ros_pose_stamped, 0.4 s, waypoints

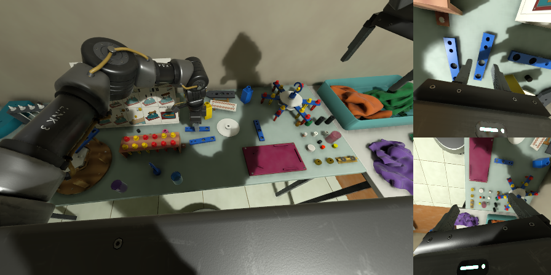R 410 -401 1242, 1 0 -100, 93 37 0, 110. L 569 11 862, -1 0 -100, 100 -5 -1, 44. Base. Camera 119 -5 1448, 54 -4 -84, -7 -100 0
right_pose: {position: {x: 0.4098, y: -0.4007, z: 1.2416}, orientation: {x: 0.562, y: 0.827, z: 0.001, w: 0.003}}
right_gripper: {position: 0.1100}
left_pose: {position: {x: 0.5689, y: 0.0109, z: 0.8622}, orientation: {x: -0.723, y: -0.691, z: 0.001, w: 0.003}}
left_gripper: {position: 0.0440}
base: {forward: 0.0000, left: 0.0000, turn_left: 0.000}

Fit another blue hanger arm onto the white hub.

right_pose: {position: {x: 0.4101, y: -0.4009, z: 1.2414}, orientation: {x: 0.562, y: 0.827, z: 0.001, w: 0.002}}
left_pose: {position: {x: 0.5689, y: 0.0110, z: 0.8351}, orientation: {x: -0.723, y: -0.690, z: 0.001, w: 0.002}}
base: {forward: -0.0001, left: 0.0000, turn_left: -0.001}
